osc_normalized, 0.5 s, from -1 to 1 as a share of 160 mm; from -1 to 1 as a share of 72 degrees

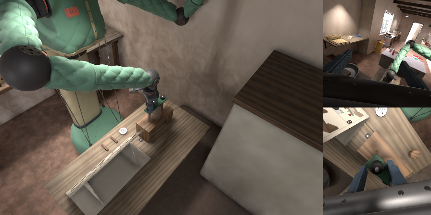R 655 -41 250, -1 0 -100, -83 55 0, 48. L 702 409 856, 41 -91 -7, -91 -42 0, 110. Camera 1096 -593 1084, -35 54 -76, 79 60 6

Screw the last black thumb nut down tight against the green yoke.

[0.001, -0.001, 0.000, -0.001, 0.000, -0.081, 0.67, 0.000, 0.000, 0.000, 0.000, 0.000, 0.000, -1.00]
